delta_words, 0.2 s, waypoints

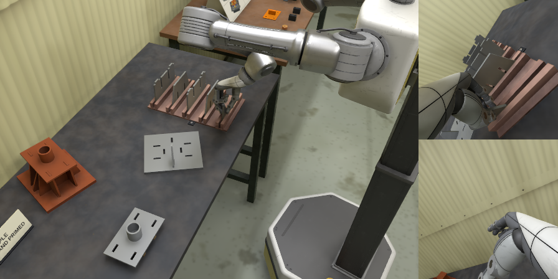R 30 534 1391, -61 46 -64, -75 -10 65, 104, tips 9 -10 133, 25 112 135, 7 113 135, -11 113 131. L 53 975 1132, -14 94 -31, 91 0 -42, 1, tips 17 -41 134, 26 -58 136, 6 -57 136, -11 -43 66. Camera 1037, 0 71 71, 100 0 0

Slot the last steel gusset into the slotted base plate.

R right 0 L up 6 close 1t502483494i498508497m500509496r500499497
